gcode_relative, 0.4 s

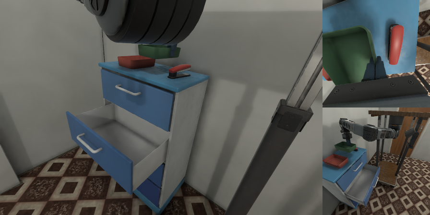R 572 -470 1025, 9 0 -100, -99 4 -9, 7. Camera 150 164 1102, 51 -73 -45, -79 -61 9

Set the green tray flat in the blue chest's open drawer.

G91 G1 X19.8 Y58.6 Z0.0 A-0.3 B0.2 C-13.4 S0.2
